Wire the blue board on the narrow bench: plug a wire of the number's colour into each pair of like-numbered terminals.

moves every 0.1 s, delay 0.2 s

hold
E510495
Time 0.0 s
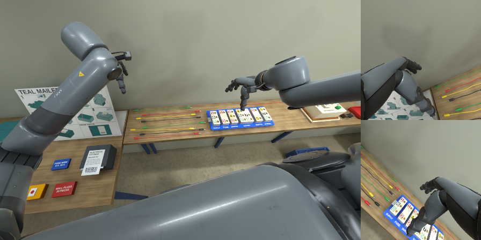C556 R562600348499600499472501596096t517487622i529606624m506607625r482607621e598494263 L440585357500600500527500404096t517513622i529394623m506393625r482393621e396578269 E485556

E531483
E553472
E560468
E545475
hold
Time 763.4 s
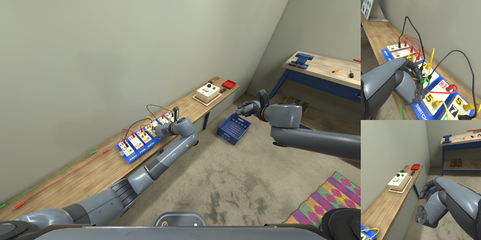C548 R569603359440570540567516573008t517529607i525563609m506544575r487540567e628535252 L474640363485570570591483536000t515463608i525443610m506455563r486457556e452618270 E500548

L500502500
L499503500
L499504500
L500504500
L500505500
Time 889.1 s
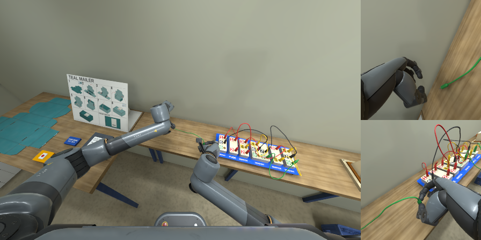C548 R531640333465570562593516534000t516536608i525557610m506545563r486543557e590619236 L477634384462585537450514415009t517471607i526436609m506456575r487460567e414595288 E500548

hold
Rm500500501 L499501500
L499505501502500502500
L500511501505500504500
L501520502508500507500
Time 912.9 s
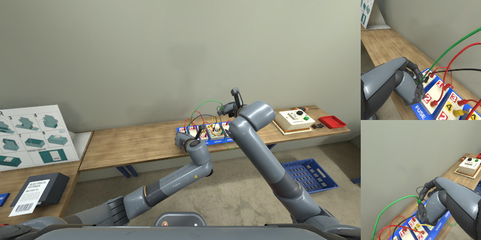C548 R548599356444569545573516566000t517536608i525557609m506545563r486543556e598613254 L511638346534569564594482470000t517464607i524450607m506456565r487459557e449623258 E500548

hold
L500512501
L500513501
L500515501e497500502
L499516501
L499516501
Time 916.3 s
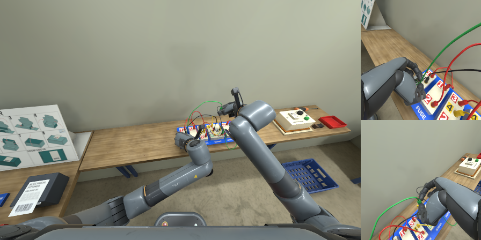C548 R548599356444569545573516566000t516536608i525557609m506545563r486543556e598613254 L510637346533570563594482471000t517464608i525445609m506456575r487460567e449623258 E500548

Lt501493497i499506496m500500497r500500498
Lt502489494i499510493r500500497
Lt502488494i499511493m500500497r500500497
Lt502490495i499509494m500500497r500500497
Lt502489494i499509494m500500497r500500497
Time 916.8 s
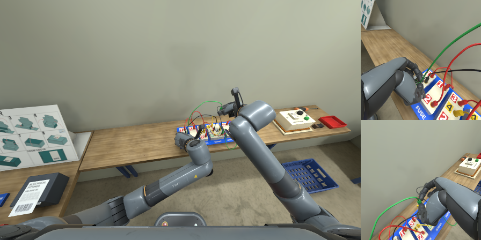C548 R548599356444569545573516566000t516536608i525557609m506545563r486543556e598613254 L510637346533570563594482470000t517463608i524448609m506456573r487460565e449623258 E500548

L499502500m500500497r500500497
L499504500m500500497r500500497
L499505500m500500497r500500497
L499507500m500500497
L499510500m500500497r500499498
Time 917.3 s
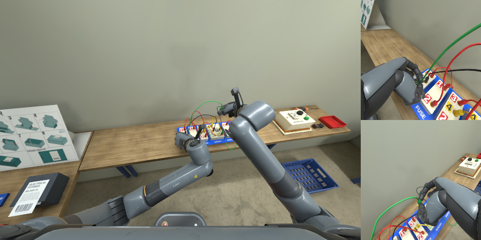C548 R548599356444569545573516566000t516536608i525557609m506545563r486543556e598613254 L510637346534569564594482470000t516463607i524449608m506456568r487460560e448623258 E500548

L499511500
L499511500
Lm500499499r500499499
hold
hold
L500512501
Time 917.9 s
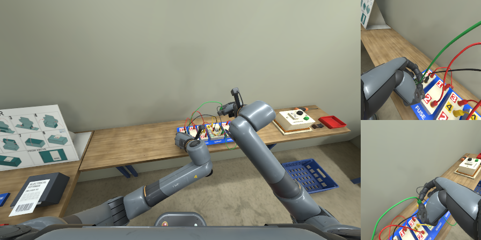C548 R548599356444569545573516566000t516536608i525557609m506545563r486543556e598613255 L510637346534569564594482470000t516464607i524449606m506455564r487458557e449623258 E500548

L500514502
L500515502
L500516502
hold
L499516501
hold
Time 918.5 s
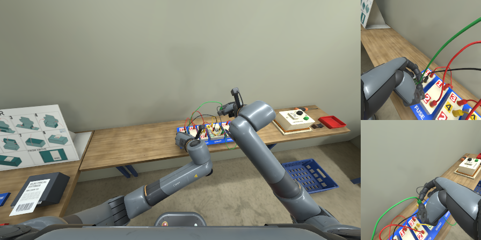C548 R548599356444569545573516566000t516536608i525557609m506545563r486543556e598613255 L511638347534569564594482470000t515464607i524451605m506455563r487458557e449623259 E500548

hold
L499516501
L499517502
L499518502
L499519502
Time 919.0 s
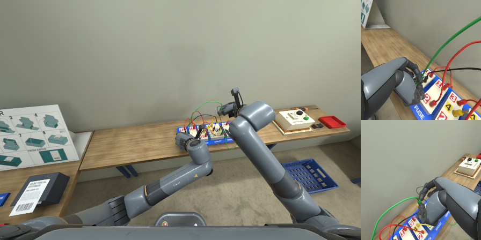C548 R548599356444569545573516566000t516536608i525557609m506545563r486543556e598613255 L511638347534569564594482470000t515464607i524451604m506455563r487458557e449623259 E500548

hold
Li500505500r500499499
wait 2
L499519502
hold
L499520502
L499521502e496500501
hold
L499520502
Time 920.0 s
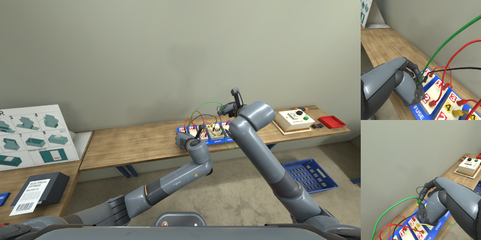C548 R548599356444569545573516566000t516536608i525557609m506545563r486543556e598613255 L511639348534569564594482470000t516465606i524452603m506455563r486457556e449623260 E500548

hold
hold
L499514502t503489497i500503502m500500501r500500501
L499509502t502495499i500497504m500501505r500501505
L499504502t501502501i501489506m500502508r500500507
Rt504513493 L499500502t501504501i501487505m500500506r500502508
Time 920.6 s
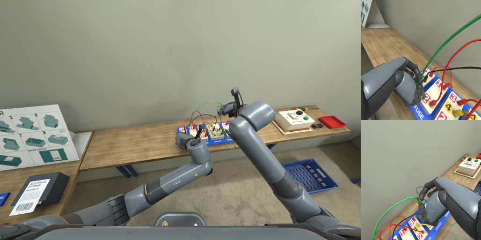C548 R548599356444569545573516566000t516536608i525557609m506545563r486543556e598613255 L511639348534569564594482470000t516465606i524452603m506455564r486457557e449623260 E500548

L498497499t500505501i501488504m500499506r500502506
L498493494t500504501i500494501m500500504
Lt500502500i500499500m500500503
L500498497i500501500r500500501
hold
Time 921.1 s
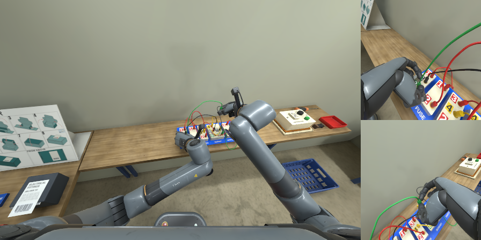C548 R548599355444569545573516566000t516536608i525557609m506545563r486543556e598613254 L510637346533570563594482471006t517469608i525437609m506456574r487460566e449623259 E500548

Lt500494500i499505500
L500501500t500495500
Li499505500
Lt500498500i499505500
Lt500498500i499505500
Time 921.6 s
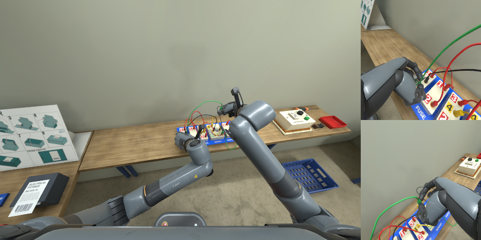C548 R548599355444569545573516566000t516536608i525557609m506545563r486543556e598613254 L510637346533570563594482471000t517465607i525442609m506456575r487460567e449623258 E500548

Lt500497500i499505500
Lt500496500i500500499
Lt501498499i500503498
Lt501494497i499507496m500500497r500500497
Lt502490494i499512493
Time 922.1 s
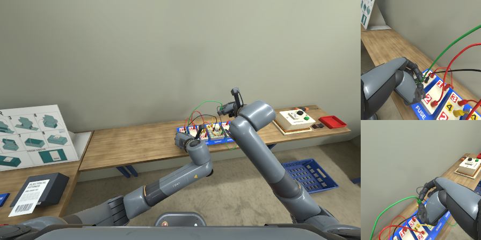C548 R548599356444569545573516566000t516536608i525557609m506545563r486543556e598613254 L510637346533570563594482470000t517463608i525446609m506456575r487460567e449623258 E500548

Lm500500497r500500497
L499501500t502489495m500500497r500500497
L499502500i499510494m500500497r500500497
L499503500m500500497r500500497
L499505500m500500497r500500497
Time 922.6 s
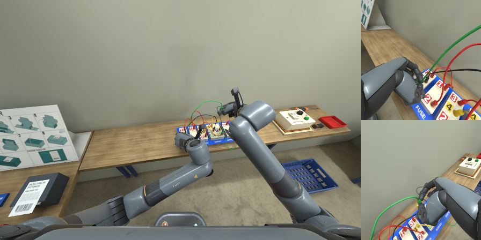C548 R548599356444569545573516566000t516536608i525557609m506545563r486543556e598613254 L510637346534570563594482470000t516463608i524449609m506456570r487460562e449623258 E500548

L499507500
L499509500m500500497r500499497
L499511501
L499512501
Lm500499498r500499499
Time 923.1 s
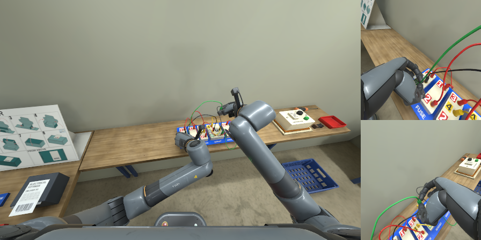C548 R548599356444569545573516566000t516536608i525557609m506545563r486543556e598613255 L511637346534569564594482470000t516463607i524449608m506456566r487459558e448623259 E500548

hold
hold
hold
L500512500
L500513501
L500515502
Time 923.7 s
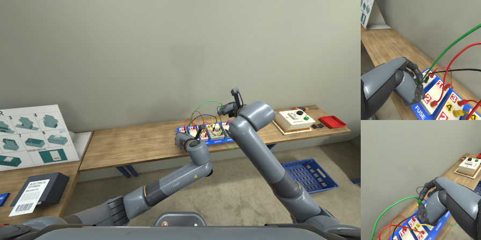C548 R548599356444569545573516566000t516536608i525557609m506545563r486543556e598613255 L511637346534569564594482470000t516464608i524450607m506455563r487458557e449623259 E500548

L500516502
L500516501
hold
hold
L499517501
L499517502
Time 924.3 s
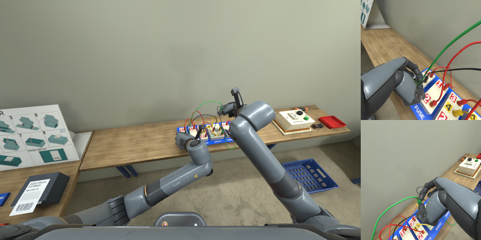C548 R548599356444569545573516566000t516536608i525557609m506545563r486543556e598613255 L511638347534569564594482470000t516464607i524451606m506455563r487458557e449623259 E500548

L499518502
L499519502
L499519502
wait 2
L499519502
L499520502
L500520502
L500521502
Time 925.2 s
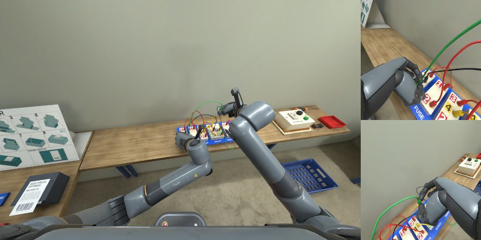C548 R548599356444569545573516566000t516536608i525557609m506545563r486543556e598613255 L511638348534568564594482470000t516465607i524452604m506455563r487458557e449623260 E500548

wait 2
L499516502t503488496i500504501m500500501e497499501
L499511502t502495498i500496503m500501505r500501504e497499502
L500506503t501503500i501488505m500500506r500502508
L500501503t501506501i501485505m500501508r500501507
L500494502t500507501i501486503m500501507r500500506
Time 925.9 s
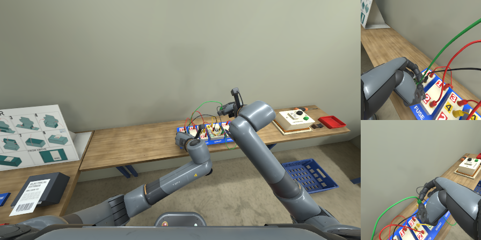C548 R548599356444569545573516566000t516536608i525557609m506545563r486543556e598613255 L511639347534569563594481470000t517465607i524450605m506456567r487459559e449623260 E500548

L500489500i501493501r500500503
Rt505513492 L500492499t500502500i500499500
hold
hold
L500500501t500499500
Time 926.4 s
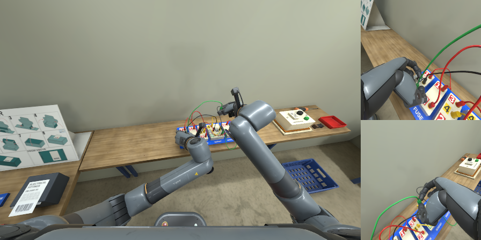C548 R548599356444569545573516566000t517536608i525557609m506545563r486543556e598613255 L511636347533570563594482471009t517472608i526435609m506457575r487460566e449623260 E500548

hold
hold
Li500501500
Lt501496498i500504498m500500499r500500499
Lt500500499i500501500m500499500r500500501
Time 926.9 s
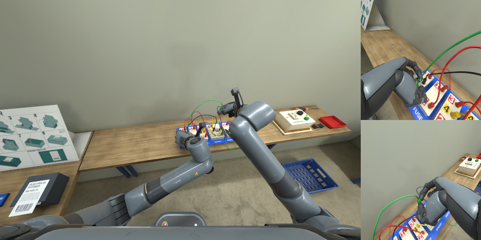C548 R548599356444569545573516566000t518536608i525557609m506545563r486543556e598613254 L511636348533570563594482471008t517471608i526436609m506457575r487460566e449622260 E500548

Lt500496499i500504499m500500499r500500499
Lt499500501i500500501m500500501r500500501
Lt500499500i500502499m500500501r500500499
Lt500501501i500499501r500500501
hold
L499502497
L496504493i500499500
L496505492t500495500i500505500
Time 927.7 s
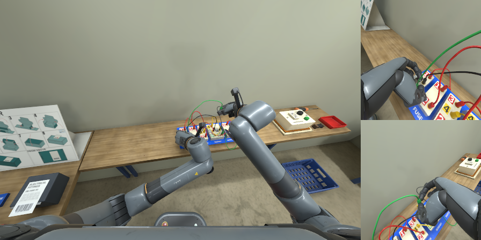C548 R548599355444569545573516566000t518536608i525557609m506545563r486543556e598613254 L511636347533570563594482471004t517469608i525439609m506456575r487460567e449622260 E500548

hold
Li500505500
L500501500t500497500i500505500
Lt500497500i500505500
Lt500500499i500502499
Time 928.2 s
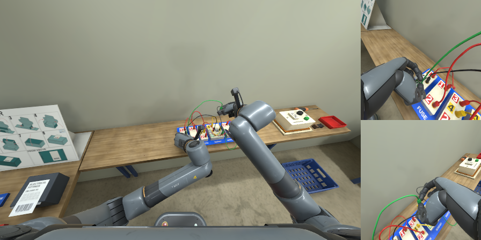C548 R548599356444569545573516566000t518536608i525557609m506545563r486543556e598613254 L510638345533570564594482471000t517464608i525444609m506456575r487460567e448623258 E500548

Lt501495497i500505496m500500497r500500497
Lt502491494i500508493
Lt502490495i500509494m500500497r500500497
Lt502489494i499510494m500500497r500500497
L500502500m500500497r500500497
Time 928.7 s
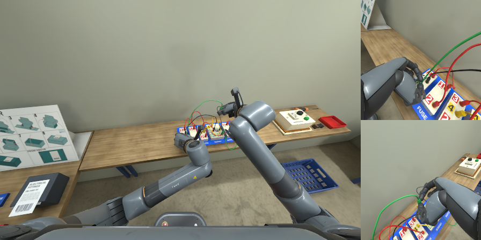C548 R548599356444569545573516566000t518536608i525557609m506545563r486543556e598613254 L510638345533570564594482471000t517465608i525445609m506456572r487460564e448623258 E500548

Rt502514492 L500503501t501494498i500505498m500500497r500500497
L500503501m500500497r500500497
L500504500t500499502i500501502m500500506r500500506
L500506501i500502502
L501508502t500498502i500500502
